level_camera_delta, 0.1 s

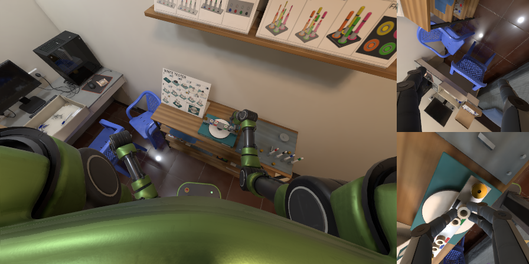R 245 858 465, -10 99 -5, 21 -3 -98, 15, tips 0 -17 145, 12 15 146, -12 15 146. L -435 766 269, -35 82 45, -13 44 -89, 126, tips 0 75 145, 12 -74 147, -12 -74 147. Base. Camera 989, 0 90 44, 100 0 0

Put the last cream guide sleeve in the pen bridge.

R495502499502500487485t500506498i500494498m500494498 L500500500500500500500i500500500m500500500 B500500500
